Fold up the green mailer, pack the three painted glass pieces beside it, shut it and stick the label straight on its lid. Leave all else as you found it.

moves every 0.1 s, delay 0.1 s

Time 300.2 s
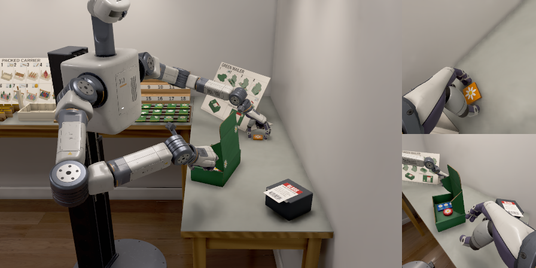C523 R499662550489582556591486539043t515518624i524576625m507576625r490540567l478539559e413632469 L570694684500600500401500514059t515490624i524416626m506416625r490460566l478461559e473631722

Lt500496500i500505500m500505500
Lt500496500i500505500m500505500
Lt500496500i500505500m500505500
Lt500496500i500505500m500505500
Lt500496500i500506500m500505500
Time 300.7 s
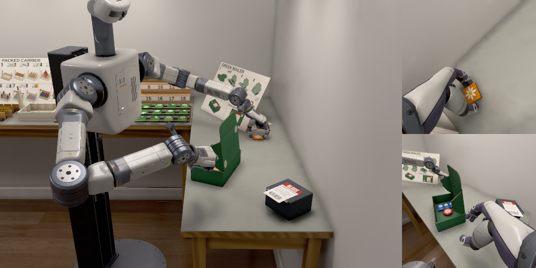C523 R499662550489582556591486539043t515518624i524576625m507576625r490540567l478539559e413632469 L570694684500600500401500514048t515485624i524421626m506423625r490460566l478461559e473631722

Lt500496500i500506500m500505500
Lt500501500i500506500m500499500
Lt500495499i499503499m500502499
Lt501485498i499506499m500506498r500499498l501500498
Lt502476495i499510498m500511497r500500497
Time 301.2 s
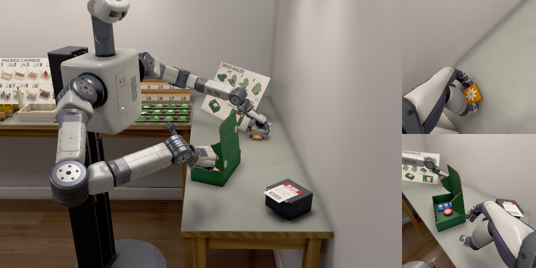C523 R499662550489582556591486539043t515518624i524576625m507576625r490540567l478539559e413632469 L570694684500600500401500514044t515485625i524427626m506426625r490460566l478461559e473631722

Lt502474494i499512497m500512496r500500497l501500497
Lt502475494i499514497m499513496r500500497
Lr500500497l500500498
Lr500500497l500500498
Lr500500497l500500498
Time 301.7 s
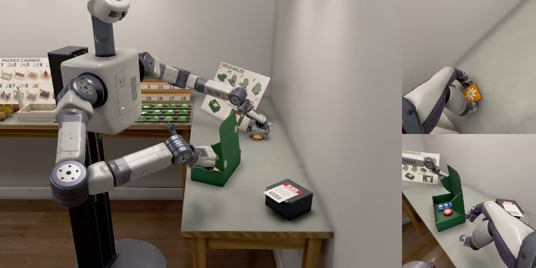C523 R499662550489582556591486539043t515518624i524576625m507576625r490540567l478539559e413632469 L570694684500600500401500514040t515482624i524427625m506427625r490460561l479461556e473631722

hold
L500499500r500499497l500499498
L500489500
L500477500
L500466499500501500500r499499499l500499498
L496464497500502500500
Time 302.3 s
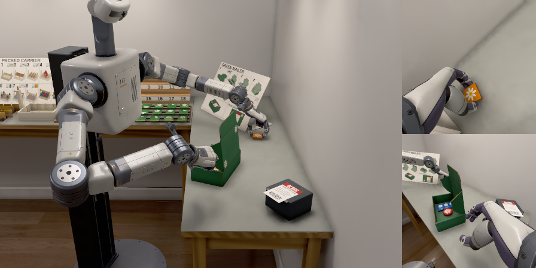C523 R499662550489582556591486539043t515518624i524576625m507576625r490540567l478539559e413632469 L570691684500600500401500514040t515482624i524427625m506427625r491459557l479460552e473629723

L487466491500507500500
L476471485500512500500r500498499l500499500
L467480479500517500500
L462490476500520501500
L460495474499521501500
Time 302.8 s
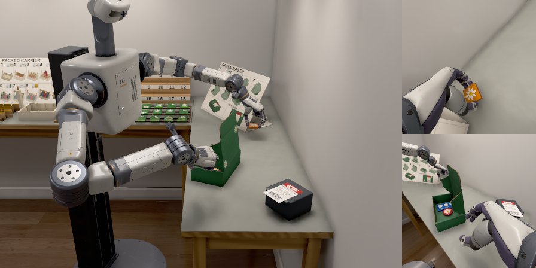C523 R499662550489582556591486539043t515518624i524576625m507576625r490540567l478539559e413632469 L561676678501600501405500530040t515482624i524427625m506427625r490457556l478458551e469612730

L460497473499522501500
L460497473499521500500
L459497473500522500500
L459497474500521500500
L459497473500521501500
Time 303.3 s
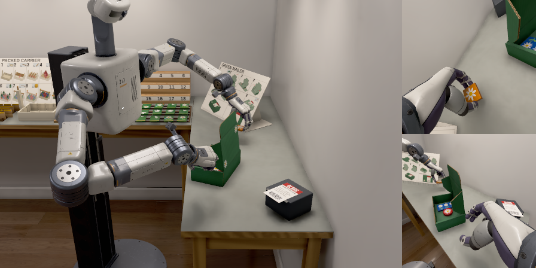C523 R499662550489582556591486539043t515518624i524576625m507576625r490540567l478539559e413632469 L543675666501600501420500560040t515482624i524427625m506427625r490457556l478458551e467593732

L458497469499521501500
L457497465499520501500
L458497460499515501500
L461498454500509501500
L467498449500502500500
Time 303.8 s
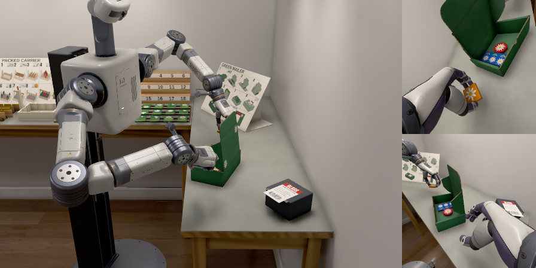C523 R499662550489582556591486539043t515518624i524576625m507576625r490540567l478539559e413632469 L523673650500600500441500581040t515482624i524427625m506427625r490457556l478458551e467593732

L474499446500495500500e503591492
L480499444499488500500
L484499441499484500500
L486499440500482500500
L486500440501482500500
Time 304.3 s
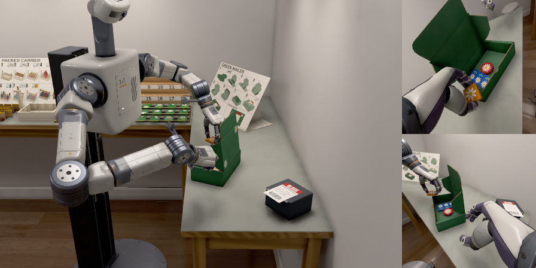C523 R499662550489582556591486539043t515518624i524576625m507576625r490540567l478539559e413632469 L512673625500600499431500572040t515482624i524427625m506427625r490457556l478458551e472639718

L486500440501483500500
L484500440500485500500
L484499441500486500500
L484500445500487500500
L489499462
